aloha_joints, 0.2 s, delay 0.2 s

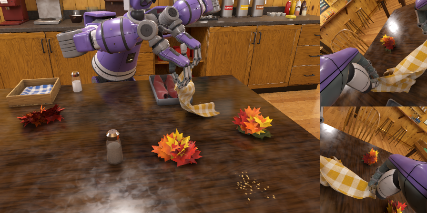R joints 125 55 -79 99 84 -62 13, 600 -177 929, 4 3 -100, 83 55 5, 0, tips 15 47 121, 22 55 124, 4 56 124, -13 53 122. L joints 147 15 -98 111 73 -98 114, 502 -13 946, 4 2 -100, -93 -35 -5, 0, tips 16 -44 122, 22 -58 126, 4 -55 124, -12 -52 122. Torso joints 291. Base. Camera 1199 -807 1258, -67 60 -44, 67 75 0
[2.567, 0.270, -1.705, 1.936, 1.278, -1.705, 1.981, 0.00, 0.016, -0.044, 0.122, 0.022, -0.058, 0.126, 0.004, -0.055, 0.124, -0.012, -0.052, 0.122, 2.185, 0.955, -1.382, 1.733, 1.465, -1.082, 0.220, 0.00, 0.015, 0.047, 0.121, 0.022, 0.055, 0.124, 0.004, 0.056, 0.124, -0.013, 0.053, 0.122, 0.291, 0.000, 0.000, 0.000]

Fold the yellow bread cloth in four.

[2.615, 0.332, -1.643, 1.886, 1.307, -1.679, 1.787, 0.00, 0.018, -0.058, 0.116, 0.020, -0.045, 0.121, 0.004, -0.051, 0.122, -0.012, -0.052, 0.122, 2.275, 0.937, -1.341, 1.716, 1.455, -1.207, 0.337, 0.00, 0.018, 0.058, 0.117, 0.021, 0.046, 0.121, 0.005, 0.051, 0.122, -0.013, 0.053, 0.122, 0.291, 0.000, 0.000, 0.000]
